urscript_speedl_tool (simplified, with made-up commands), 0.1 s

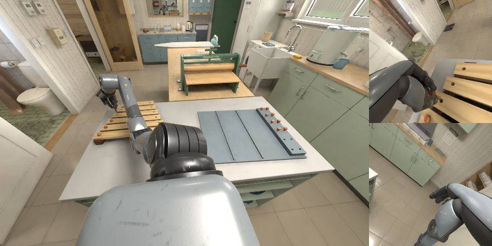R 540 248 -85, 0 100 0, 99 0 12, 96, tips 17 -13 122, 29 106 123, 6 107 125, -18 107 121. L -443 471 627, 1 100 0, 86 -1 -52, 8, tips 17 -35 123, 25 -58 124, 6 -60 124, -13 -42 57. Base. Head 83 45. Camera 588, 0 70 71, 100 0 0

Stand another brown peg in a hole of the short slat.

right: speedl(in_tool([0.000, 0.000, 0.000, 0.00, 0.00, 0.00]), a=5)
right: rq_move(0)
right: set_thumb([0.000, 0.000, 0.000])
right: set_index([0.000, 0.000, 0.000])
right: set_middle([0.000, 0.000, 0.000])
right: set_ring([0.000, 0.000, 0.000])
left: speedl(in_tool([-0.011, -0.013, 0.012, 0.00, 0.00, 0.00]), a=5)
left: rq_move(255)
left: set_thumb([0.000, 0.000, 0.000])
left: set_index([0.000, 0.000, 0.000])
left: set_middle([0.000, 0.000, 0.000])
left: set_ring([0.000, 0.000, 0.000])
set_base([0.000, 0.000, 0.00])
set_head([0.00, 0.00])
